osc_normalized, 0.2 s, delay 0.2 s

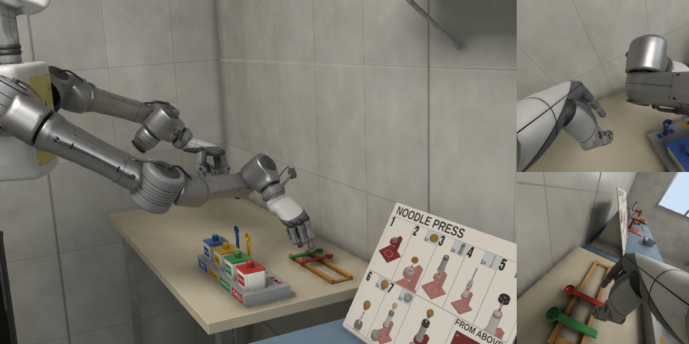R 773 -80 60, 25 9 -96, 33 -94 0, 24, tips 14 22 134, 16 79 135, 7 47 80, -11 43 71. L 554 107 201, 16 -15 -98, -92 -39 -8, 17, tips 15 -28 134, 17 -74 136, 7 -47 80, -11 -44 71. Base. Camera 543 -1687 612, 7 98 -21, 99 -8 -6

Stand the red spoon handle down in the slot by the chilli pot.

[-0.002, 0.000, -0.004, 0.000, 0.000, 0.000, 0.54, 0.000, 0.000, 0.000, 0.000, 0.000, 0.000, 0.000, 0.000, 0.000, 0.000, 0.000, 0.000, 0.000, 0.000, 0.000, 0.000, 0.000, 0.000, 0.68, 0.000, 0.000, 0.000, 0.000, 0.000, 0.000, 0.000, 0.000, 0.000, 0.000, 0.000, 0.000, 0.000, 0.000, 0.000]
